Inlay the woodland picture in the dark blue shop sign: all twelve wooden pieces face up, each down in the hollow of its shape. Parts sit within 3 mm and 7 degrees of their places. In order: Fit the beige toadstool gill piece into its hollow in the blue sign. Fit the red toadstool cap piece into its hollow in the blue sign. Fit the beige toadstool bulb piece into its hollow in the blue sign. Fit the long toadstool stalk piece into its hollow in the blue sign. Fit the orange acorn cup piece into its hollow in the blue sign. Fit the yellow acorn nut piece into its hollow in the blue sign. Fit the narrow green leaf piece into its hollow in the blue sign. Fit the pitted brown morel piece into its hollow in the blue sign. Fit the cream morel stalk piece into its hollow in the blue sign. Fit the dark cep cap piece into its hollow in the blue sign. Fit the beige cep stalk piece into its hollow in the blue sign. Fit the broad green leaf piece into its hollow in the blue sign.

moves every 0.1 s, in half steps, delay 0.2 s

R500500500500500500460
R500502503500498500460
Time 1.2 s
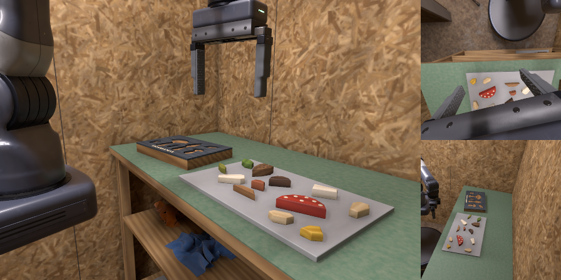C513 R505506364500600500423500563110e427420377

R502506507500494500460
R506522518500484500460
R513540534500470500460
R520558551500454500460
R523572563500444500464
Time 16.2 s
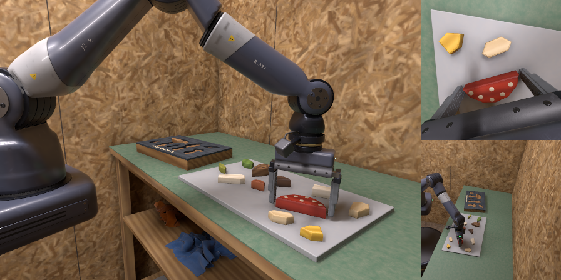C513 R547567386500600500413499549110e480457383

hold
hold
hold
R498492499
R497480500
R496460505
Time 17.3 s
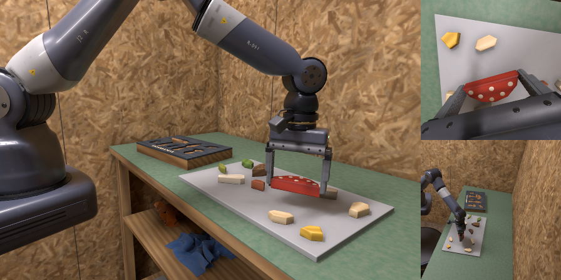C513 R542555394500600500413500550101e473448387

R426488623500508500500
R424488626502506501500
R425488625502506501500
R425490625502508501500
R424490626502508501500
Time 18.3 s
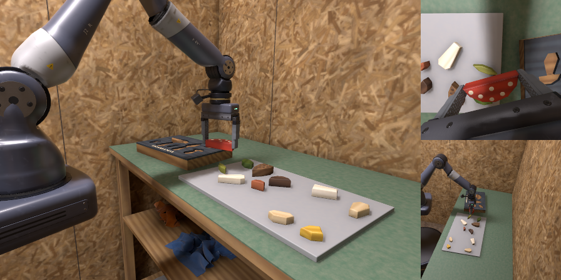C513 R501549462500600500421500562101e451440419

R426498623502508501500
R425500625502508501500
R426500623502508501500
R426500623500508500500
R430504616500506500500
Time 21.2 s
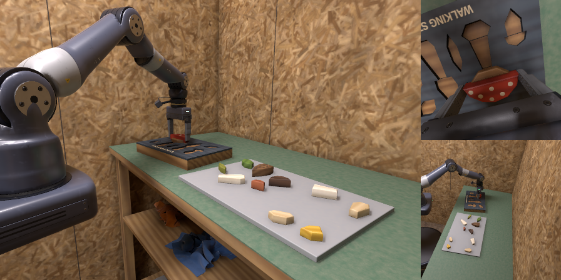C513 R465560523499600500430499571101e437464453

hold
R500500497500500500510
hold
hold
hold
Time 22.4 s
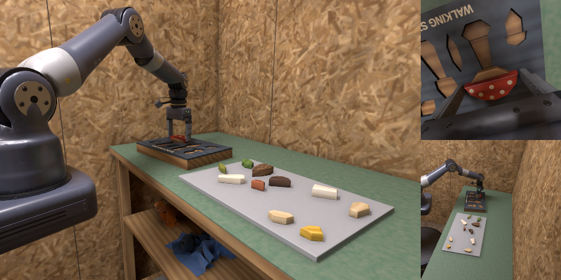C513 R465557523500600500430500572110e436462452

R533466429500516500460
R549482397500522500460
R556492375499528502460
R560498365499532502460
R562498362500532500468
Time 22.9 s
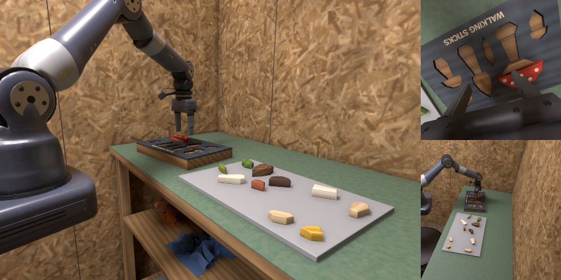C513 R476550501500600500444500583071e440448438

R562498362500532500500
R563498365498530499500
R564498363498530499500
R563498365500532500500
R561498364500532500500
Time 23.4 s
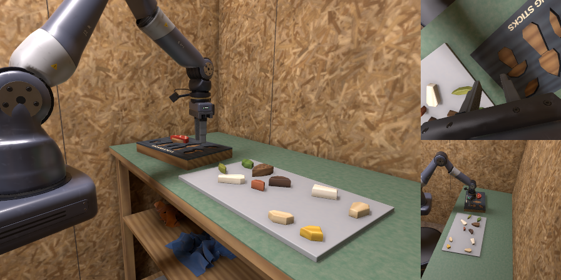C513 R493550464500600501471499596039e447437419

R561498364498530499500
R562498362497530500500
R564500363497532500500
R564500366498532499500
R563500365498532499500
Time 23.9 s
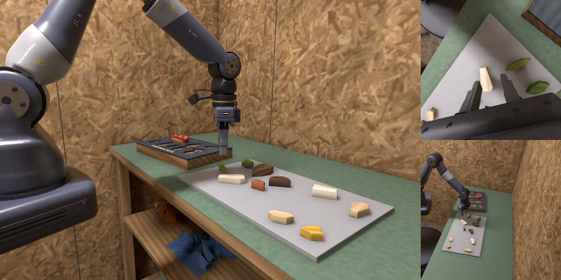C513 R510550426499600501501499600039e454435401

R563500365498530499500
R563504365498530499500
R560512371500530500500
R554524381500528500500
R541530409498520499500
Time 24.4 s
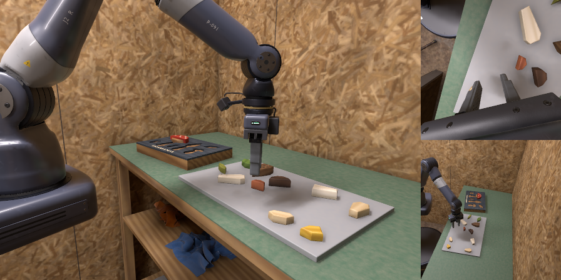C513 R527551390499600501530499595039e463439384

R527530442498514499500
R515522473
R505516491
hold
hold
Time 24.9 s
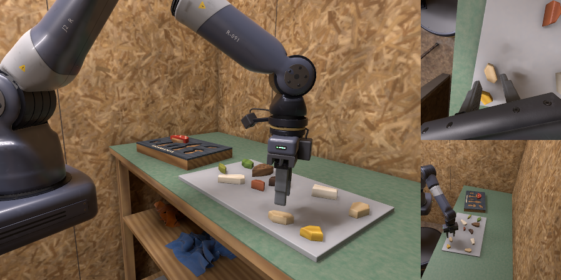C513 R534558376500600501541499591039e470445377

hold
hold
R499500502
R497500503
R497500503
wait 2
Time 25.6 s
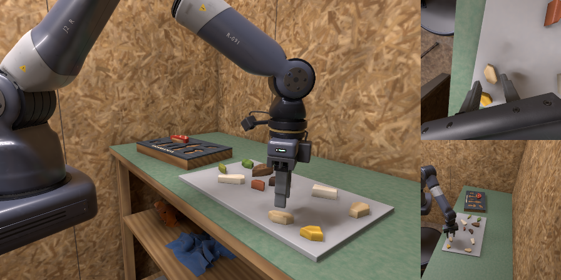C513 R534558376500600501541499591039e470445378

R498508499
R498520499
R498530499
R498534499
R498528499
R497518500
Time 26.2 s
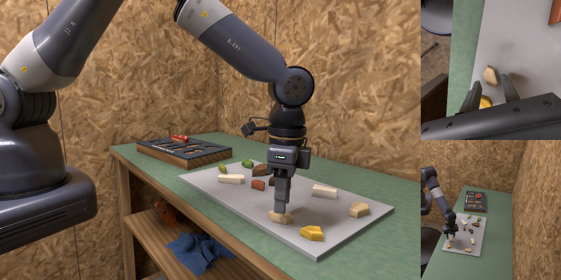C513 R534563376500600501541499591039e473448377

R497508500
hold
hold
R500498500500502500475
hold
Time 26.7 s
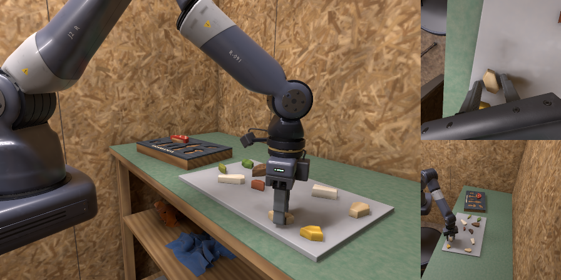C513 R534567376500600501541499591039e474449377

hold
hold
hold
hold
hold
hold
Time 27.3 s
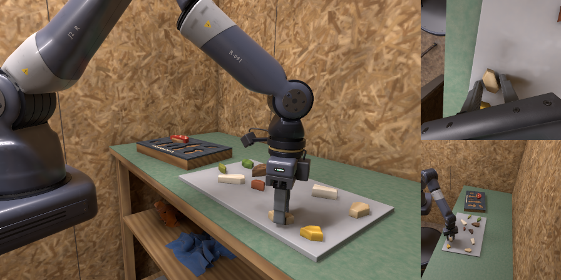C513 R534567376500600501542499591026e474449377

hold
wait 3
R497492500
R497480500
R496460505
R491446514
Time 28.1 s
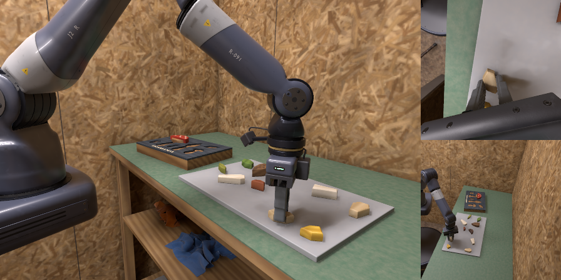C513 R534565376500600501542499591023e473448377

R475448536500502500500
R459458562500506500500
R442470589499508502500
R429482610499508502500
R423488618500508500500
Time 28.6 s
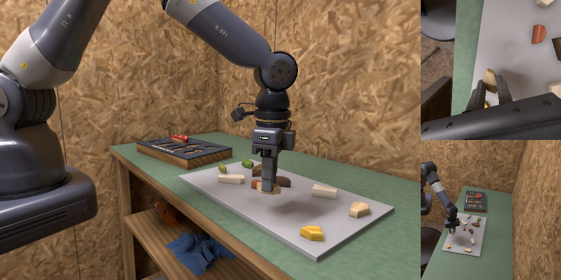C513 R525553389500600500545500589023e463438384

R420488621503510500500
R422488620503510500500
R422488622502510501500
R422492622502510501500
R422496620502510501500
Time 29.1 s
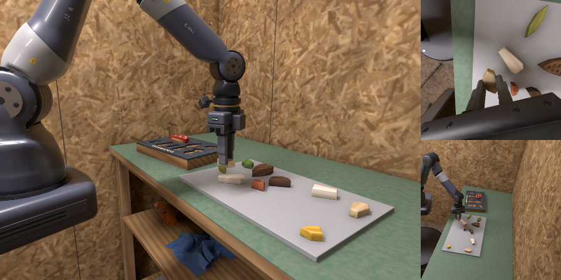C513 R504550422500600500553500585023e450432399

R422498622502510501500
R422498622502510501500
R423500621502510501500
R423500621502510501500
R423500621502510501500
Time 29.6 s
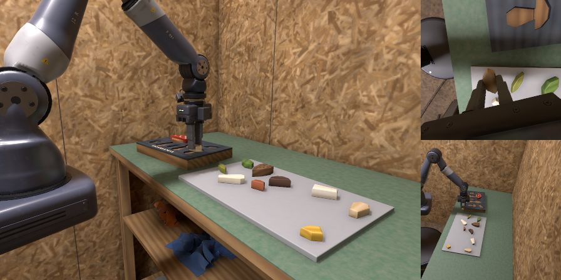C513 R482550455500600500561501579023e440432414

R423500621503510500500
R423500621503510500500
R423500621502510501500
R426506615500508500500
R432510604500508500500
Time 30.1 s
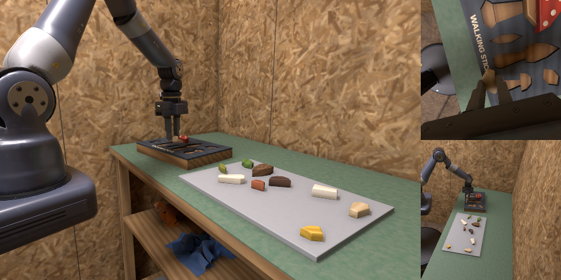C513 R461550488500600500568500573023e432438431

R451512579502506501500
R468512551502504501500
R485508524
R496506507
hold
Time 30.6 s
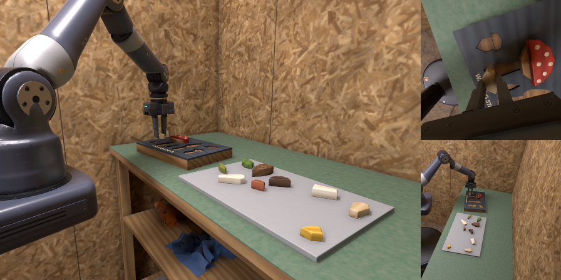C513 R448553507500600499571501570023e427446442

hold
R500498497
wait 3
R501498496
R502498494
hold
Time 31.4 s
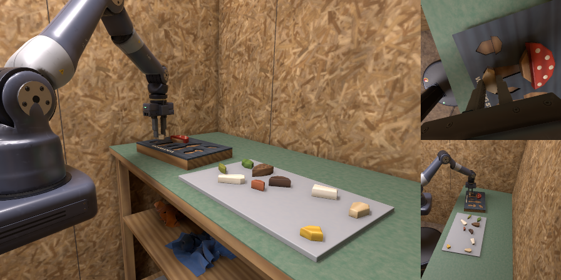C513 R448553507499600499571501570023e427446443

hold
hold
R498502496
R498510493501502498500
R499520494
R500526497
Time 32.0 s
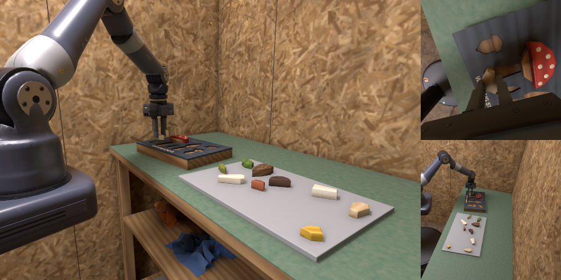C513 R448555507500600500572500570023e427446442

R500524497
R500516497
R501510498
R500510497
hold
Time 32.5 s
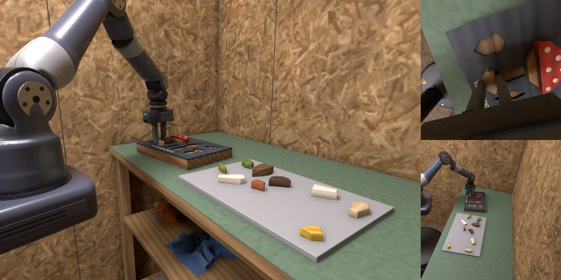C513 R448560507500600500572500569023e428448445

hold
R500502497500500500510
R500502497500500500508
hold
hold
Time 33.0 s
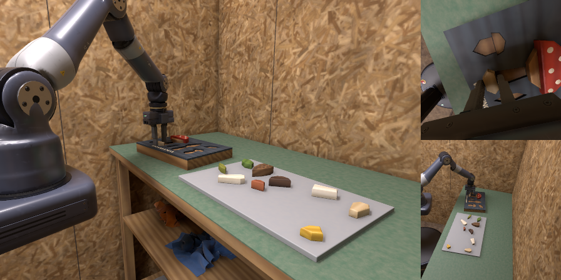C513 R448561506500600500572500569031e428449445

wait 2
R501490498
R501480498
R504464495
R510452488502498501512
R534454468
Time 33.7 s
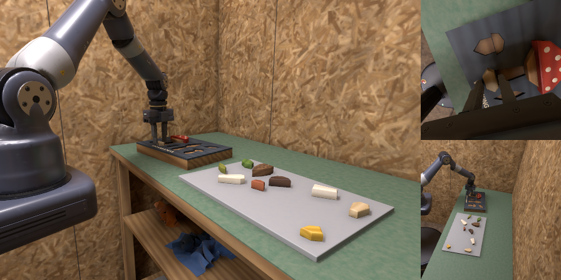C513 R449557506500600500572500569031e427447443

R559466448500496500500
R583482428500494500500
R600494414500494500500
R609498406500494500500
R610498404498492499500
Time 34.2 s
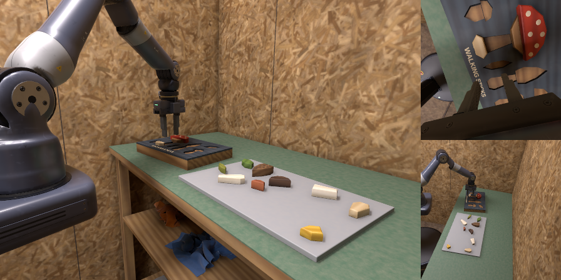C513 R466550491500600501569500573043e435440432

R609498403498492499500
R610498404500492500500
R609500406500492500500
R609500406498492499500
R610498404498494499500
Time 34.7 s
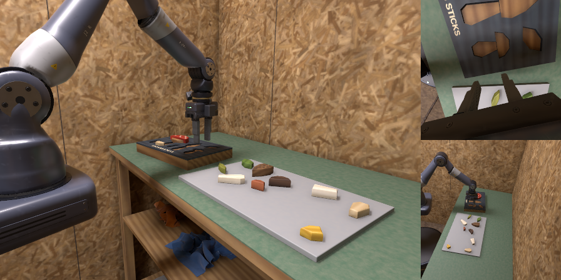C513 R497550466499600501563500578043e449439420

R610498404498494499500
R609500403498492499500
R608500405498492499500
R608500407500494500500
R608500407500494500500
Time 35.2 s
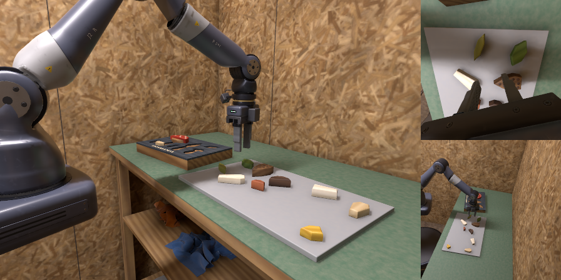C513 R528550440499600500557500582043e465446408

R609500406500492497500
R608502405500492497500
R600512411498494499500
R593524419498494499500
R571530439
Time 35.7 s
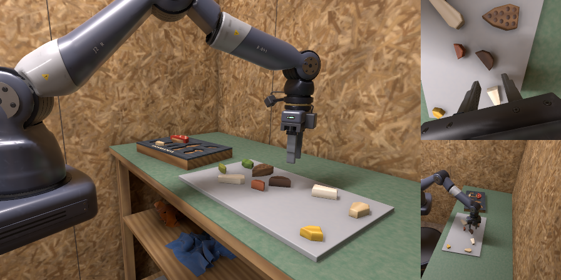C513 R558551414499600501552500585043e482462397

R546528460500498500500
R521522481
R505516494
hold
hold
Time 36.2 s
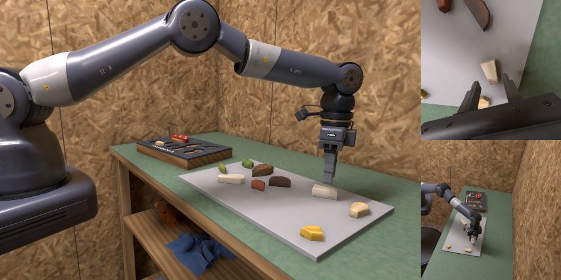C513 R569558405499600500550500587043e490476392

hold
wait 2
R496498502
R495498503
hold
hold
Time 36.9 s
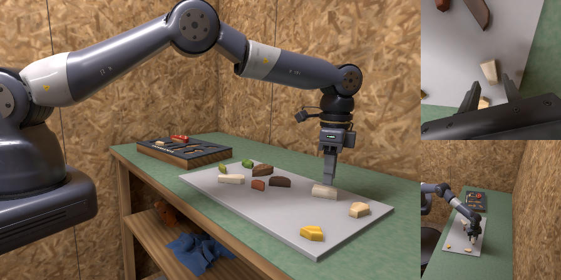C513 R569558405499600500550500587043e490476392

hold
R500508500501498498500
R500518500
R498528499
R498530499
R498526499
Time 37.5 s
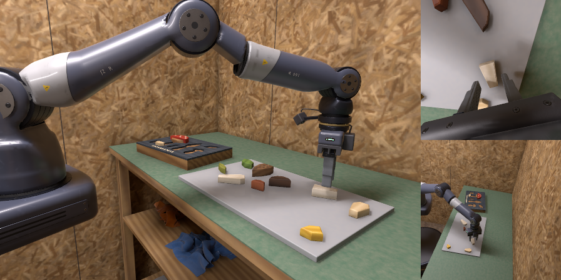C513 R569561405500600501549499587043e490477392

R498516499
R497506500
hold
hold
R498498499500500500475
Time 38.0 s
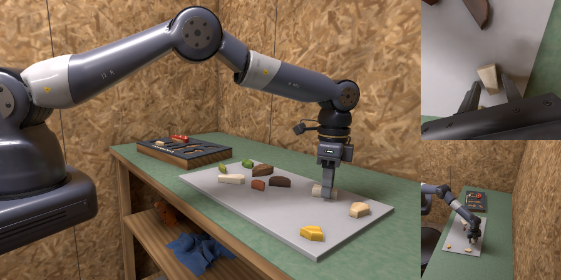C513 R569567405500600501549499587043e491479393

hold
hold
hold
hold
hold
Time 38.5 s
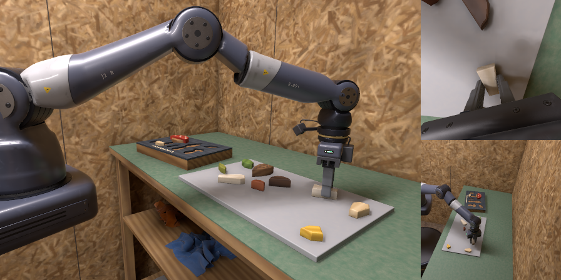C513 R569567405500600501549499587026e491480393

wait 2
R497490500
R497480500
R495460503500498500500
R488446511500496500500
R467448530500490500500
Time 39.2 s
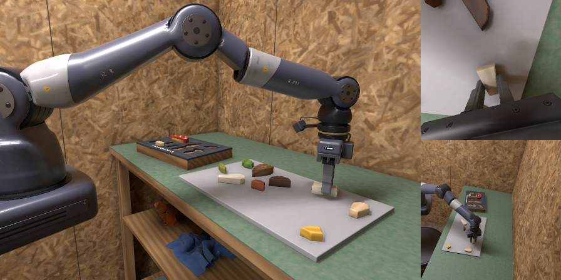C513 R569562405500600501549499587026e490477393

R444458552500482500500
R422472576500474500500
R405482593500470500500
R398488598500468500500
R394488599500466500500
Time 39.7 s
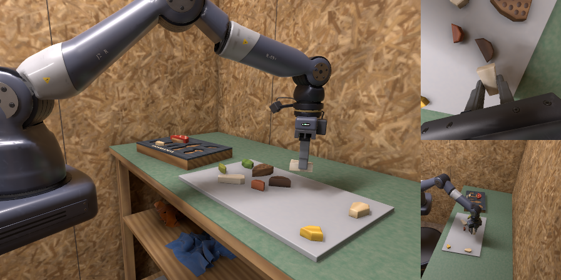C513 R552553422500600500532500595026e479459400

R394490599500466500500
R397490599502466501500
R397490599500466503500
R398490598500468503500
R397492599502468501500
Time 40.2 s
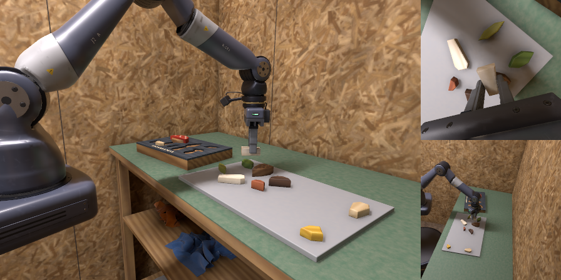C513 R523551449500600500499500600026e463446413

R396494601500466500500
R396498601500466500500
R397498599502466501500
R398498598502468501500
R398498598502468501500
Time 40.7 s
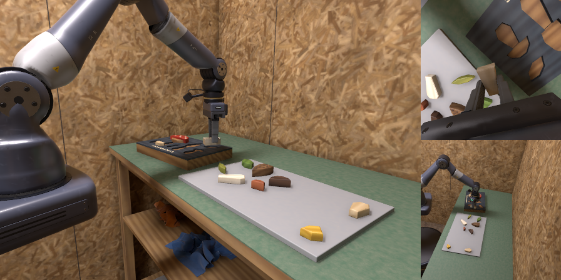C513 R495550477500600500467500595026e448443426

R398500598502466501500
R398500598502468501500
R401504595500468500500
R411508582500472500500
R433512562502478501500
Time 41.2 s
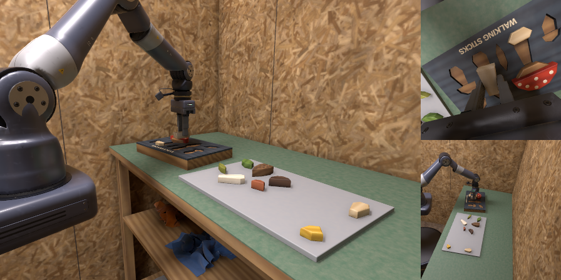C513 R467550504500600499440500580026e435447440

R456510541502486501500
R479508519502494501500
R495504503
R501500498
hold
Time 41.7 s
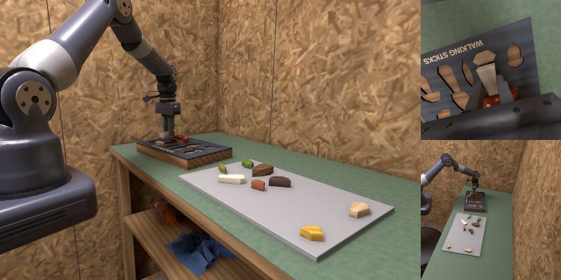C513 R456553515499600500431500572026e431452447

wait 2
R501498496501498498500
R500502497
R501506498
R503512500
R503520500
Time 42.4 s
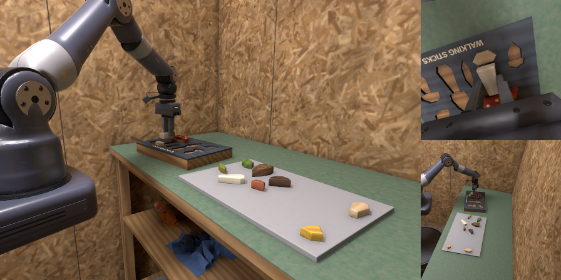C513 R456554515500600500430500572026e431452447

R501524498
R500520497
R500514497
R500510497
R500508497
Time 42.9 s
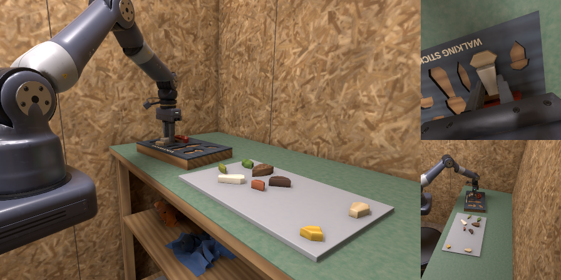C513 R456560515500600500430500572026e432455449

hold
hold
R500500497500500500510
hold
hold
hold
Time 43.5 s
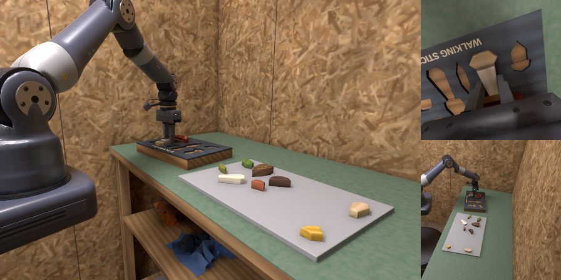C513 R456561515500600500430500572035e432455449

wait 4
R501498496
hold
hold
hold
R501492498
R501482496
R504464493
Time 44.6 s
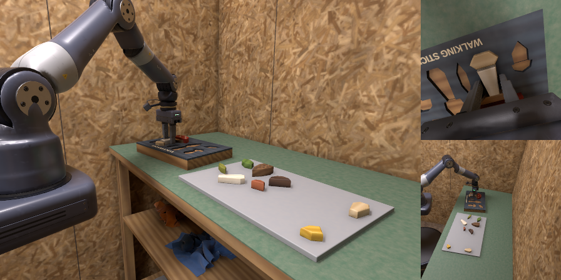C513 R456561514500600500430500572036e432455449

R510452485500504500500
R527454465500516500500
R543468439500526500500
R564482413500536500500
R577492395500546500500
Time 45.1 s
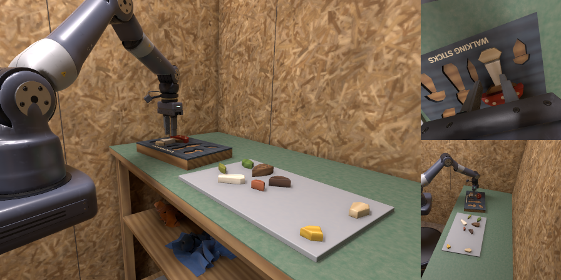C513 R461551509500600500436500577036e433447441

R583496387500550500500
R583498384500548500500
R584500383500550500500
R584498386500550500500
R584498386498548499500
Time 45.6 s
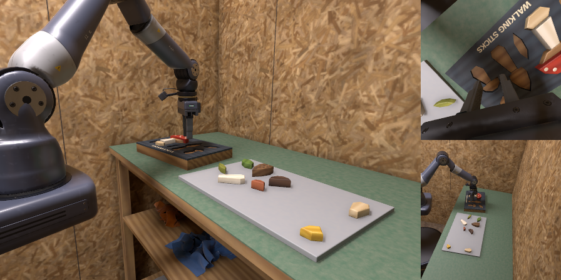C513 R482550480499600501475499597036e443439425

R582500386498548499500
R583498387500550500500
R584498386500550500500
R583500387498548499500
R582504386498548499500
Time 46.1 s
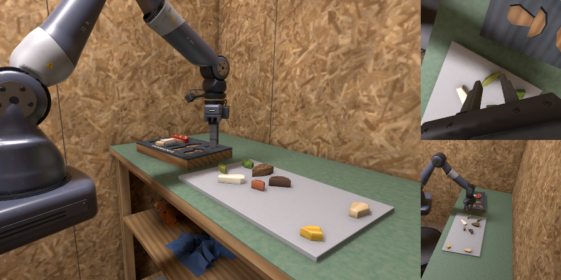C513 R506550449499600501523499597036e454438410

R579512392498546499500
R572524401500542500500
R555528424500534500500
R535528451498522499500
R516524477
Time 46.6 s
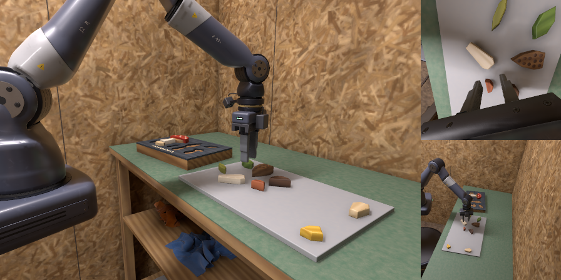C513 R527554420499600501562499579036e466443398

R505516494498502499500
R500506500
hold
R497500500
hold
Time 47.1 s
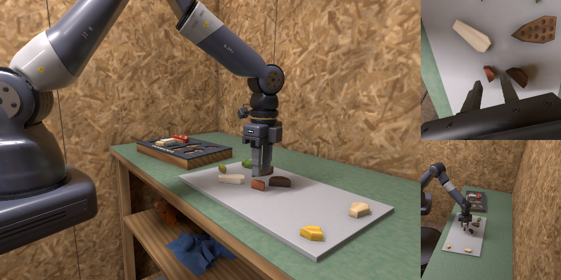C513 R531558416500600500567500574036e469446398

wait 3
R499498502
hold
R497500500
hold
hold
R497508500500496500500
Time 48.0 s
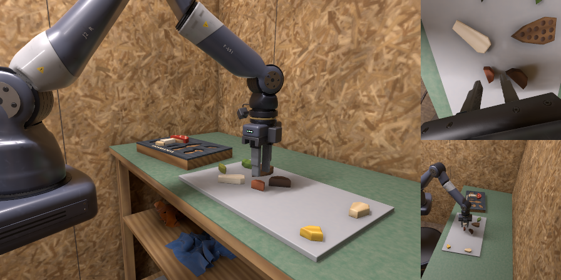C513 R531558416500600500567500574036e469446398

R497518500500492500500
R497528500
R497532500
R498526499
R498516499
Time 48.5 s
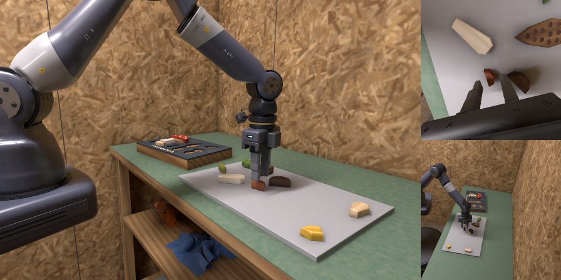C513 R530563416500600500564500576036e471449399

R498508499
hold
hold
R500498500500500500474
hold
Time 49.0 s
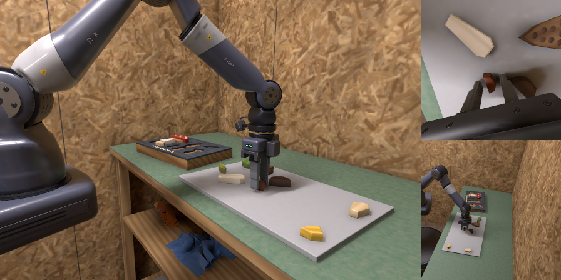C513 R530567416500600500564500576036e472450399

hold
hold
hold
hold
R498498499500500500492
